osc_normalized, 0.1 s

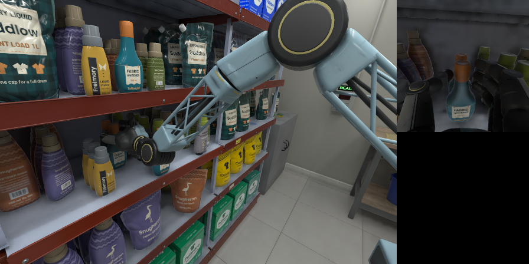R 1037 -52 166, 98 -21 -4, -21 -98 -1, 45, tips 0 -34 175, 30 34 178, 0 34 178, -30 34 178. Base. Camera 418 406 444, 44 -83 -35, -87 -49 6

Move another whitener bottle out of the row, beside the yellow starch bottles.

[0.000, 0.000, 0.000, 0.000, 0.000, 0.000, 0.51, 0.000, 0.022, -0.002, 0.000, -0.014, 0.004, 0.000, -0.025, -0.001, 0.000, -0.025, -0.001, 0.000, 0.000, 0.000]
